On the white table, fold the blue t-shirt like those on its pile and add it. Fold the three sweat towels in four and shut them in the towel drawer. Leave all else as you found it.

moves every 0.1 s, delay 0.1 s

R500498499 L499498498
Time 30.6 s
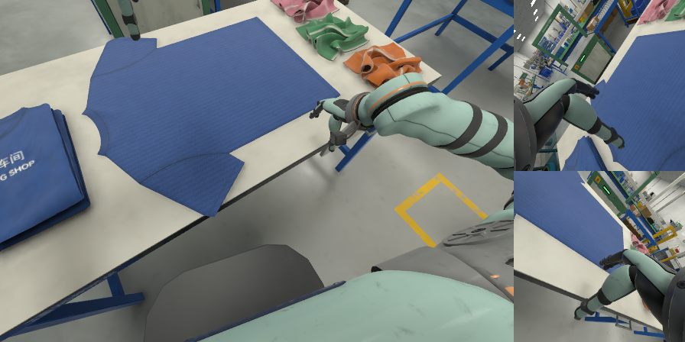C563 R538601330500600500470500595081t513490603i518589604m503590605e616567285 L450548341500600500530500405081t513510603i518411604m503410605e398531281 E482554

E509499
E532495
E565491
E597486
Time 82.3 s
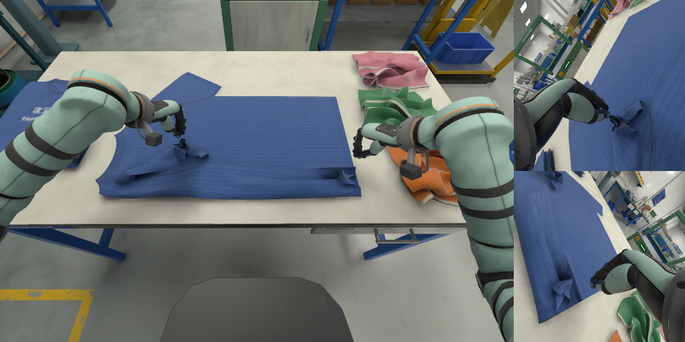C559 R553602324498600503448497585000t512538604i518542605m503541604e602601256 L447600339500600505463504407000t513466605i518456606m503458605e381581274 E500549

R500502490500514500500 L504501489500485499500t502478490i499514493m501507496
R500502490500513500500 L504501490500485499500t501485494i499510496m501505498
R500502488500511500500 L505502489499485499500t501495498i501505499m500501500
R500502488500509500500m500499500e497506492 L504503488499485500500t501499499i503502499m499499500
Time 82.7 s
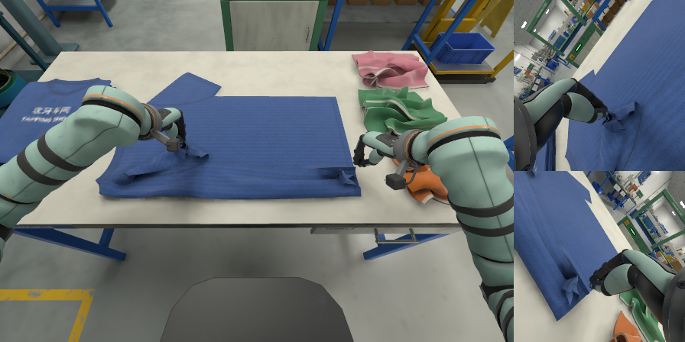C559 R554604320499600503467497594000t512535604i518542605m503542604e603602252 L449601334501600504486504401000t512463604i516456605m504460605e383582275 E500549

R499504488500509500500 L504504487500484500500i501502499
R498505488500509500500 L504506488500484500500t500499499
R499506489500508500500 L504507489500485500500
R499507490500508500500 L504508490500485500500
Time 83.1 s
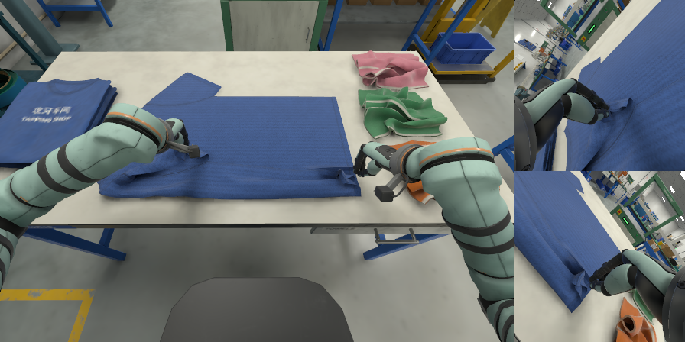C559 R553606315499600504480496598000t512535604i518542605m503541605e602604248 L450604329500600504510504401000t513464604i518456605m503459604e386584278 E500549

R499508492500509500500 L503510492500484500500
R499510494500509500500 L502513494500485500500t500498499
R499515496 L501517496499490500500
R500518498500502500500 L500521498500495500500
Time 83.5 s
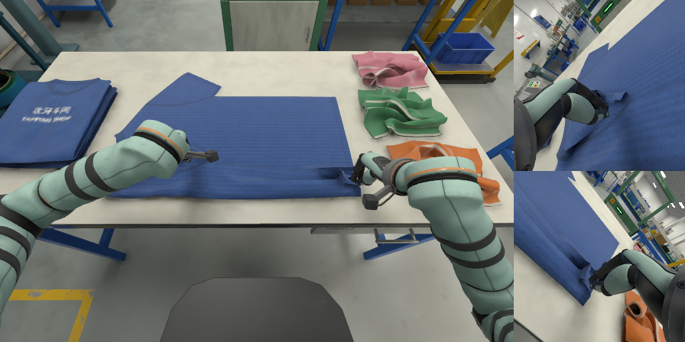C559 R553611312499600504493496600000t512535604i518542605m503541605e599607244 L452610327500600504532504405000t513464603i518456605m503459604e391587280 E500549

R500518499 L500522499
R499515499 L500518499500500500500
R499509499 L500510499
Rt501508498i499494498m500498500
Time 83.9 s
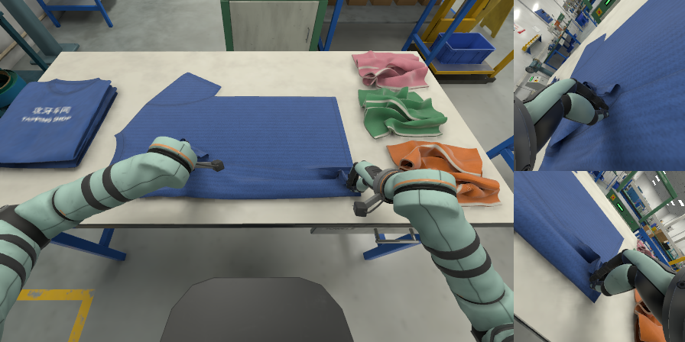C559 R553619312499600504494496600000t512535604i518542605m503541605e598610238 L452619327499600504535504406000t513464603i518456605m503459604e392591277 E500549

Rt502518492i498487494m501495497
Rt504527485i497480490m501492495
Rt505527486m501492495 Lt500497500i500503499
Rt505525487i498481490
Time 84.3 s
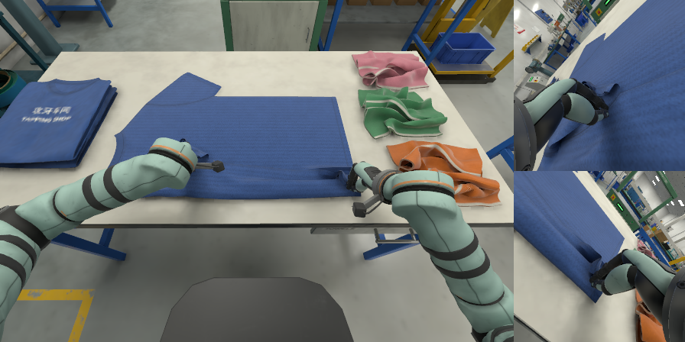C559 R553619312499600504494496600000t511539603i518540605m504540604e598610237 L452619327499600504534504406000t513464603i518456605m503459604e392592276 E500549

L500499499
R500501500500501499500 L499501500
R501504500 L499504500
R500504500t505520489i498485492m500493496 L500505500
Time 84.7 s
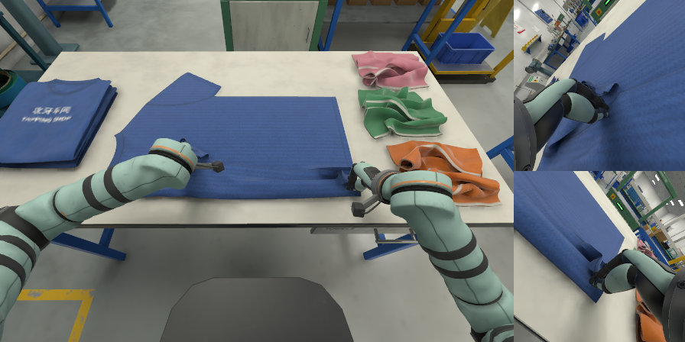C559 R553620312500600504494496600000t511540603i518539604m504541604e598610237 L451620327499600504535504406000t513464604i518456605m503459604e392592276 E500549

R500504500t505523487i498483491m500492495 L500505500500499500500
Lt502487495i499509496m501506498
R500500499 Lt503477489i498516493m501510496
Lt504474485i498518491m501511495
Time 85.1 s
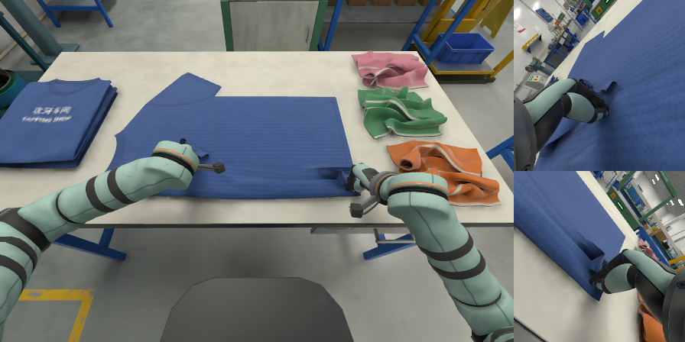C559 R553622313500600504494496600000t512540603i518539604m506541604e597610236 L451622327499600504535504407000t512462604i518457605m504461604e392592276 E500549

hold
hold
R500499501 L500500500t504478487i498517491m500508495
R500499502t503510496i499496498m498500499 L499500501t502491496i499505498m500497501
R499500502t501478504i501524504m498522504 L499500502t500522505i501478504m499471505
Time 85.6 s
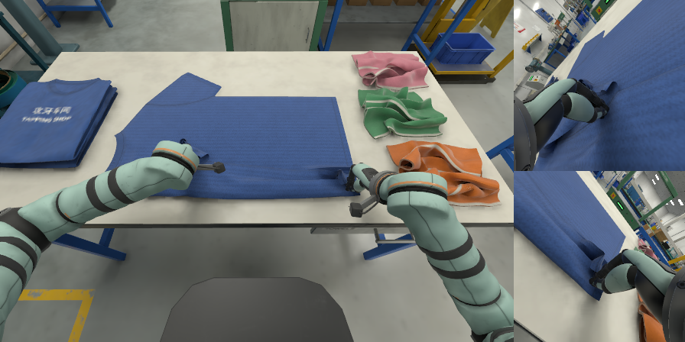C559 R553622313500600504494496600000t512540603i518539604m506541604e597610237 L451622328499600504535504406000t512460603i518458605m504462604e392592276 E500549

R499500503t500459503i503545501m500543502 L499500503t500540503i501462502m499456503
R500500503t501457502i502548498m499546500 L498500503t499547501i501459500m500451500
R500501503499500500500t501463496i499542493m499538496 L498502503t501547494i499463494m500460495
R500501504t501480496i497528490m498526493 L499503502t502540490i498475492m500472492
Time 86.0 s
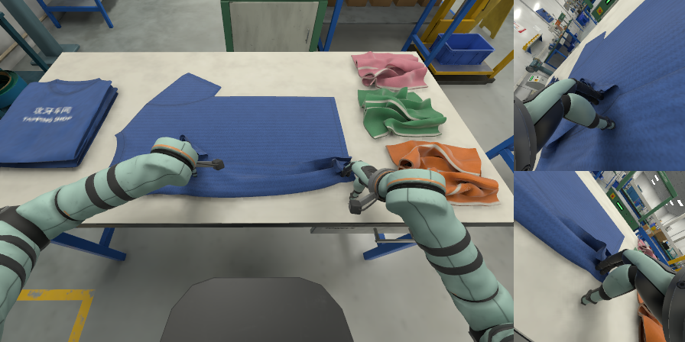C558 R553622315500600504494496600065t512504607i520581606m505581607e597610238 L451621330499600504535504407057t511491607i519422607m503420607e392592277 E500549

R500500503i498511495m498516494 L499502501t503530489i499491497m500489496
R499498502t500496499i500497502m499509497 L499500501t502518491i500501500m500502501
R499498501i501491505m500497502 L499498501t501508496i500505502m500507503
R500498501m501490504 L499498502t499492504
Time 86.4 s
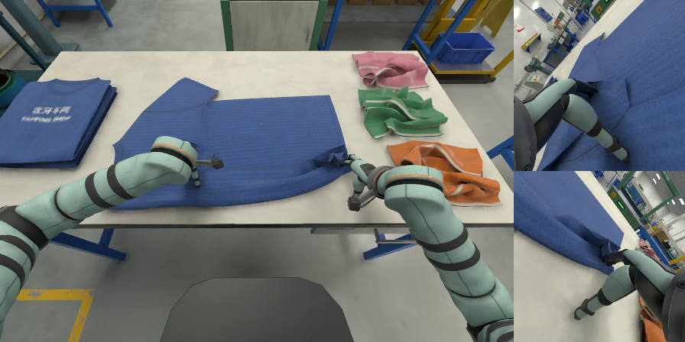C559 R553622316500600503494497600081t513489603i518594602m503601601e597610239 L450622330499600503535503407081t514525596i518410603m503407604e391591276 E500549

R500498502 L499499502t499487507i500501501
R500499503m501493502 L499499502t498489505m500502501
R500499502m500497501 L499499502t499491504m500502501
R500499502m500498501 L499499502t499492503m500502501
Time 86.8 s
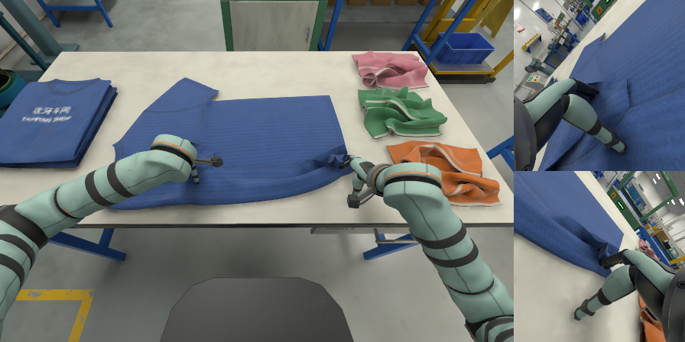C559 R553622317500600503494497600081t513489603i518588605m504591605e597610240 L450622331499600504535504407081t513515601i518410604m503410605e391591277 E500549

R499499503m500498501 L499499502t500493502
R499499503i500502499 L498499503t500493502
R500499502 L498500503t500494502
R500499502i500503499 L499500502
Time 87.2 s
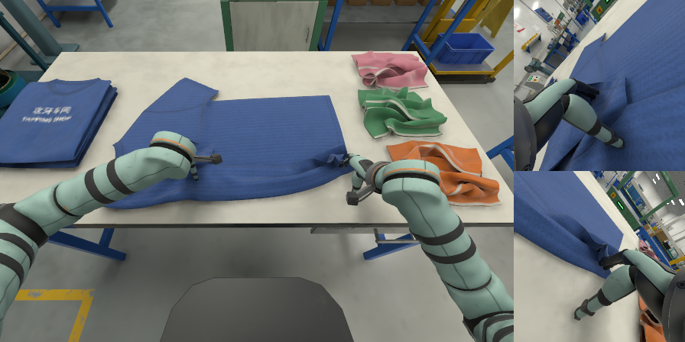C559 R553622319500600503494497600081t513489603i518587605m503589605e596610242 L449622333499600503535503407081t513510603i518411604m503411606e391590277 E500549

R500499502 L499500502m500499500
R499500503i500505498 L498500502
R499500503i500501499 L498500502
R500499502 L498500503
